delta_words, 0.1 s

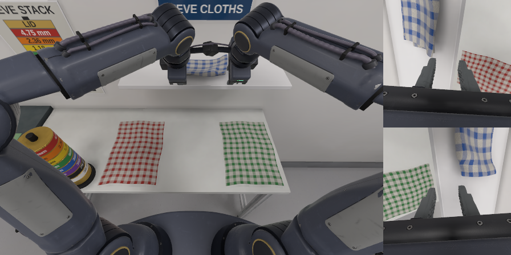R 125 330 470, 0 83 55, 1 -55 83, 37. L -37 331 470, 0 83 56, 0 56 -83, 37. Base. Head 0 52. Camera 748, 0 79 61, 100 0 0

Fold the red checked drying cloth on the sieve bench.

R right 8 up 5 near 31 tipnear 5 open 4 L left 12 up 5 near 31 tipnear 5 open 4 B500500500
